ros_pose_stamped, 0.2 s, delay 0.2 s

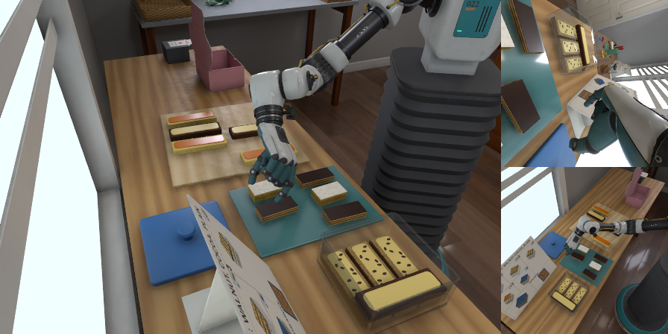R 582 -486 132, 45 -35 -82, 60 80 -1, 45, tips 15 6 124, 15 88 126, 7 43 74, -10 40 66, -22 39 60. Base. Camera 1181 -400 647, -78 -16 -60, -19 98 -1
pose: {position: {x: 0.5819, y: -0.4863, z: 0.1321}, orientation: {x: 0.300, y: 0.906, z: -0.097, w: 0.283}}
gripper: {position: 0.0447}
thumb: {thumb_x: 0.0152, thumb_y: 0.0057, thumb_z: 0.1244}
index: {index_x: 0.0153, index_y: 0.0877, index_z: 0.1255}
middle: {middle_x: 0.0066, middle_y: 0.0432, middle_z: 0.0741}
ring: {ring_x: -0.0099, ring_y: 0.0400, ring_z: 0.0662}
little: {little_x: -0.0216, little_y: 0.0390, little_z: 0.0598}
base: {forward: 0.0000, left: 0.0000, turn_left: 0.000}

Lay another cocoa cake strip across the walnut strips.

pose: {position: {x: 0.5807, y: -0.4871, z: 0.1319}, orientation: {x: 0.300, y: 0.906, z: -0.096, w: 0.283}}
gripper: {position: 0.0450}
thumb: {thumb_x: 0.0152, thumb_y: 0.0058, thumb_z: 0.1244}
index: {index_x: 0.0154, index_y: 0.0879, index_z: 0.1255}
middle: {middle_x: 0.0066, middle_y: 0.0432, middle_z: 0.0742}
ring: {ring_x: -0.0099, ring_y: 0.0400, ring_z: 0.0655}
little: {little_x: -0.0214, little_y: 0.0394, little_z: 0.0590}
base: {forward: -0.0437, left: -0.0470, turn_left: -0.218}
